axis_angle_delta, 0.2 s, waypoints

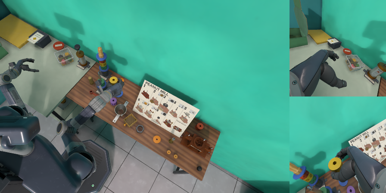R 566 -48 307, 57 59 -57, 71 -70 0, 44, tips 16 16 124, 23 75 126, 6 75 126, -11 42 56, -22 41 51. L 420 544 182, 69 -33 -64, -43 -90 -1, 81, tips 15 1 124, 24 -95 126, 6 -95 126, -10 -40 66, -21 -39 59. Base. Camera 155 -417 1245, 41 14 -90, 50 -86 9

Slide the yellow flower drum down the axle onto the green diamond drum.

right position: 0.7 4.9 1.1; rotation: -0.01 0.00 -1.00 9.7; gripper: 3.0; thumb: 0.1 1.8 -0.3; index: -0.1 -0.8 -0.1; middle: 0.0 -0.9 -0.2; ring: 0.0 0.0 0.0; little: 0.0 0.0 0.0
left position: 0.0 0.0 0.0; thumb: 0.1 0.0 0.0; index: 0.0 0.0 0.0; middle: 0.0 0.0 0.0; ring: 0.0 0.0 0.0; little: 0.0 0.0 0.0
base: 0.0 0.0 0.0
